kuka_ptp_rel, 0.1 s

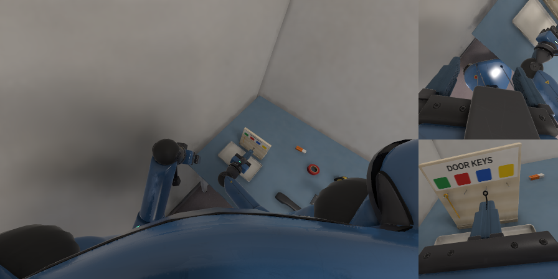R joints -23 -8 70 -88 -71 -64, 449 -289 102, 62 -76 -18, -78 -63 1, 1. L joints -30 -5 137 0 -112 10, 378 46 300, 30 -17 -94, -35 -94 6, 94. Torso joints 845. Base. Camera 96 -9 934, 49 -7 -87, -14 -99 0

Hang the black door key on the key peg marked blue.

R: PTP_REL {A1 0.85, A2 0.25, A3 -0.47, A4 -0.48, A5 0.75, A6 0.22}
R: GRIP(0.0)
